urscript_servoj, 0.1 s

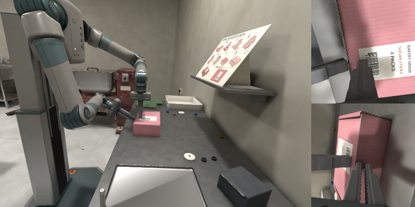R joints 16 12 -88 104 -46 -97 1, 435 12 68, 88 -13 -47, -46 7 -88, 8. L joints 66 16 -102 101 62 -77 -7, 483 2 90, 2 0 -100, 99 -14 2, 0. Torso joints 880. Base. Camera 452 -927 461, 13 95 -28, 99 -12 6
servoj([0.2851, 0.2016, -1.5394, 1.8102, -0.7970, -1.7009, 0.0177]) # right
rq_move(239) # right
servoj([1.1569, 0.2821, -1.7886, 1.7710, 1.0824, -1.3424, -0.1221]) # left
rq_move(255) # left
set_torso([0.880])
set_base([0.000, 0.000, 0.0000])

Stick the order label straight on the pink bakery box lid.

servoj([0.2782, 0.2004, -1.5448, 1.8158, -0.8066, -1.7085, 0.0161]) # right
rq_move(237) # right
servoj([1.1665, 0.2834, -1.7782, 1.7700, 1.1145, -1.3512, -0.1343]) # left
set_base([0.000, 0.000, -0.0001])
